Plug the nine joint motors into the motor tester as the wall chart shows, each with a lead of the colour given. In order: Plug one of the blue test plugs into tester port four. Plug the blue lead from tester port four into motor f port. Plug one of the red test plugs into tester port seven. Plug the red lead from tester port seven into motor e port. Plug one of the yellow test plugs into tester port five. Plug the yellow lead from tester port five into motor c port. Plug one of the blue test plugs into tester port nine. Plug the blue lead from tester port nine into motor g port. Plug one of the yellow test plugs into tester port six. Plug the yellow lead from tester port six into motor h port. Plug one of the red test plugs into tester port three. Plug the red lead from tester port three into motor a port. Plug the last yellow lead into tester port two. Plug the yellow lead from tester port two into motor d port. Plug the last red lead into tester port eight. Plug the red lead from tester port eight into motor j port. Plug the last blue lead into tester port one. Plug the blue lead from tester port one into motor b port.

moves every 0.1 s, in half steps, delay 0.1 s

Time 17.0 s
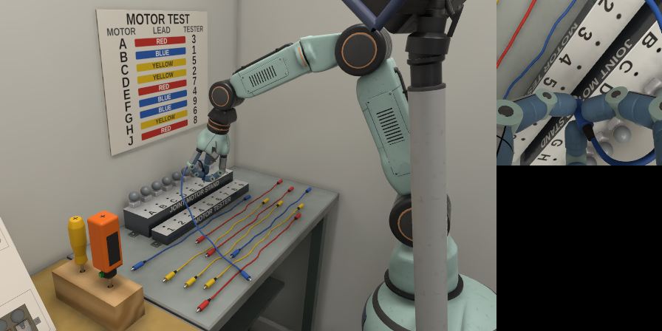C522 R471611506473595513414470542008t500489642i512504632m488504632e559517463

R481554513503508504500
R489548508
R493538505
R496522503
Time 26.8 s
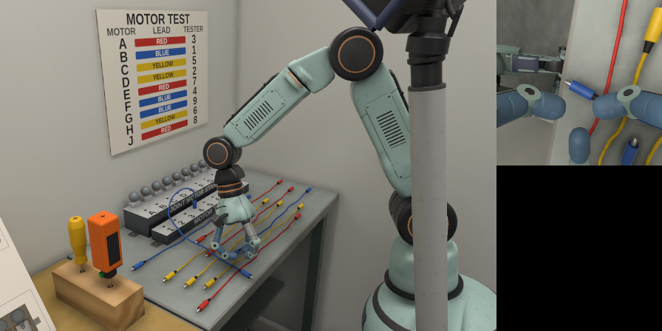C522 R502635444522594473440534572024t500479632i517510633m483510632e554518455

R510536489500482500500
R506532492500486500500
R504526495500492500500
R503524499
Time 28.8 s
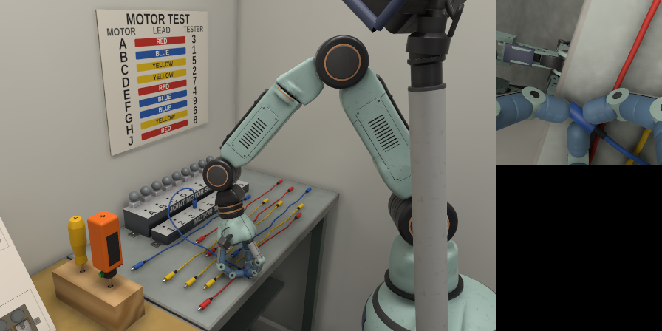C522 R504645442525594476431535564012t500483631i511506632m489506632e547522455

Ri483491487
Rt500513492i482491486m518491486
R500498500t500514492m518490485
R500488500t500515491i481490484m519490484
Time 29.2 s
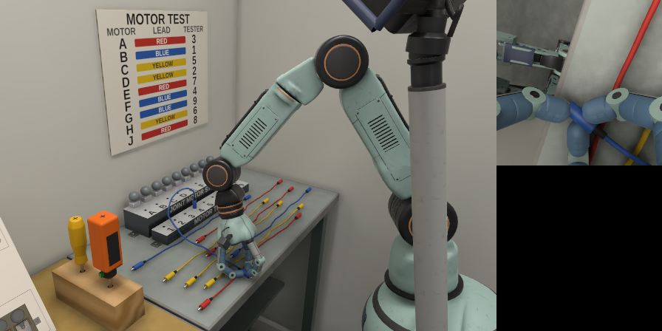C522 R504645442525594476431535564011t500483631i511505632m489505632e547522455

R500472500m520489483
R500454500
R500456500
R500478500
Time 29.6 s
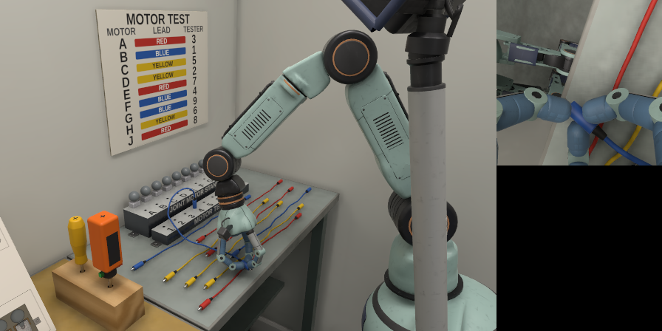C522 R504637442525594476431534564011t500484632i511505632m489505632e552519454

hold
hold
hold
Rt500507506i487493491m513493491
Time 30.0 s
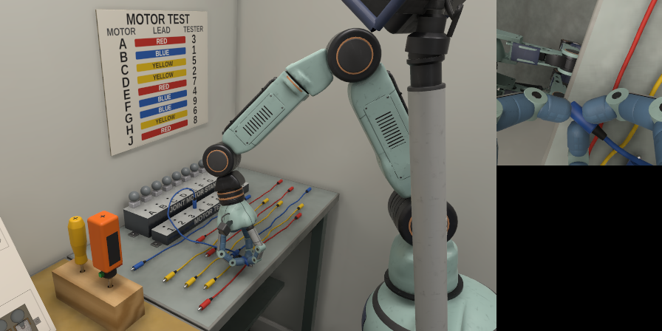C522 R504636442525594476432535564011t500484632i511505632m489505632e553519454

hold
hold
Rt500505500i486496490m514496490
Rt500506500i486497490
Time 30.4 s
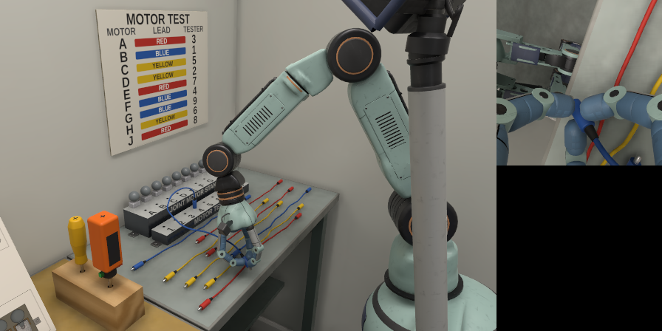C522 R504636442525594476432535564008t500487640i512503633m489503633e553519454

Rt500506501m512497492
hold
hold
hold
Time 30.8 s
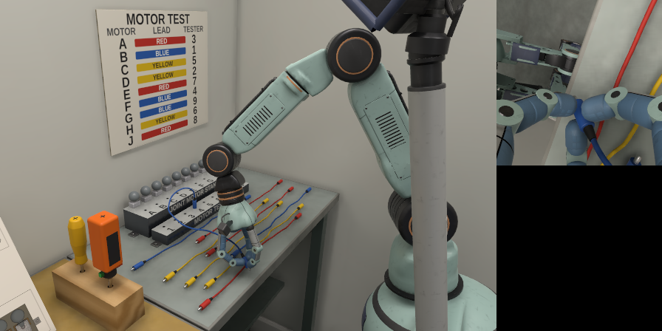C522 R504636442525594476432535564008t500489642i512504633m488504633e553519454

hold
hold
hold
R493490514504498502500
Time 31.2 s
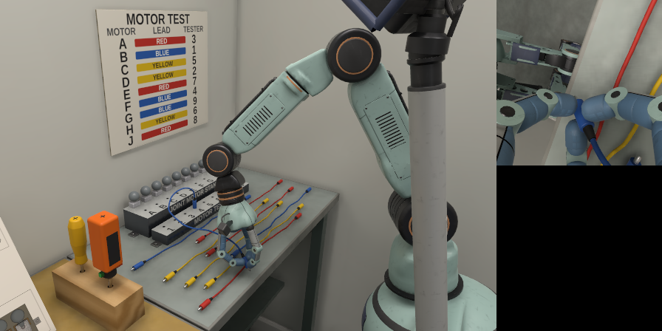C522 R504636442525594476432535564008t500489642i512504633m488504633e553519454

R487478532506498505500
R479462552509496509500
R473450567512496512500
R468444576513494515500
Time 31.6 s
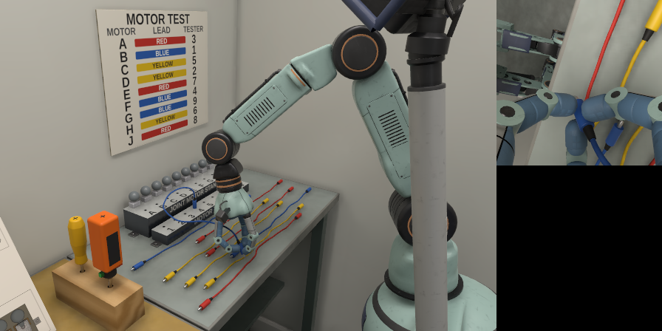C522 R499629453519597483428526564008t500489642i512504633m488504633e557517455

R467442579514494513500
R466446581514494513500
R464450585513494515500
R465458587513494515500
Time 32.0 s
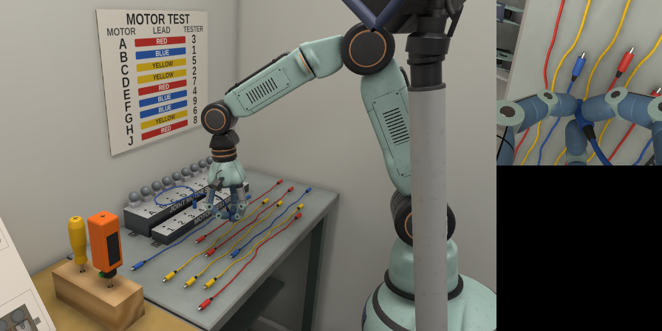C522 R492618468511599491423514563008t500489642i512504633m488504633e560516457

R464464589514494513500
R462468593515494514500
R462472593515494516500
R462474593512494517500
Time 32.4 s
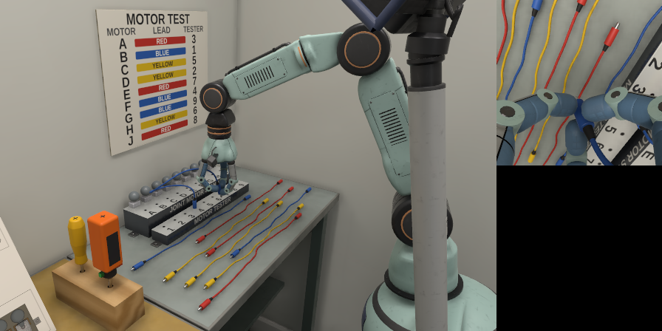C522 R484610489500600501420500560008t500489642i512504633m488504633e560516459

R463474591512496517500
R462474593515496516500
R462472593515494516500
R461478595512494517500
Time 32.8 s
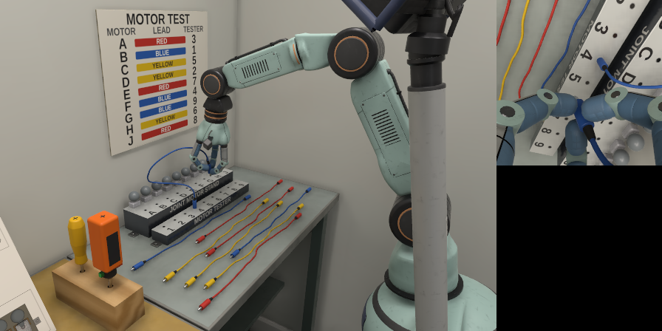C522 R475604509488599509419485556008t500489642i512504633m488504633e557518464

R462488593512494517500
R464504589512494517500
R468522582511494514500
R476536559508498511500
